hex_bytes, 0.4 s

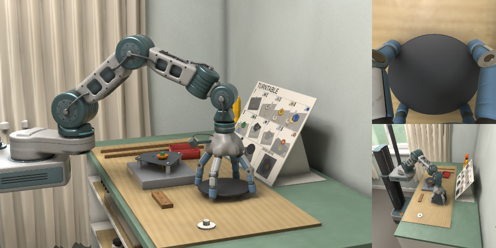R 102 541 1649, 0 100 0, 46 0 89, 152, tips 0 -85 158, 86 0 159, 0 86 158, -86 0 159. Base. Camera 578, 0 21 98, 100 2 0

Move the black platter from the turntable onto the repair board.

7FD7FE8588008008000CA80074B7DF91D8007CB8009187C36F08007CB800800800
